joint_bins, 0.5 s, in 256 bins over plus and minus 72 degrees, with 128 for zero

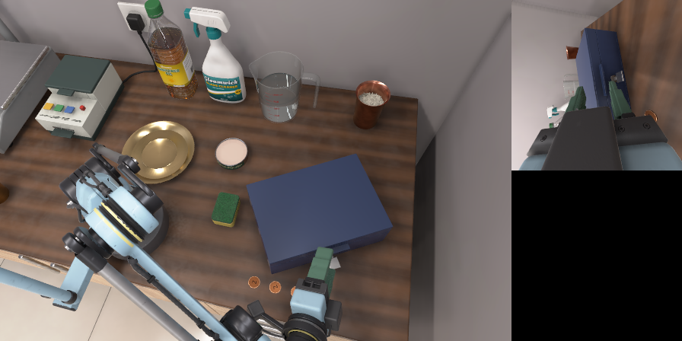R joints 28 52 139 67 109 -23, 433 -17 95, 12 92 -37, 22 -39 -90, 45. Camera 402 -198 755, -19 46 -87, 97 24 -8

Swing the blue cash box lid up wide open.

121 129 135 129 122 131 123
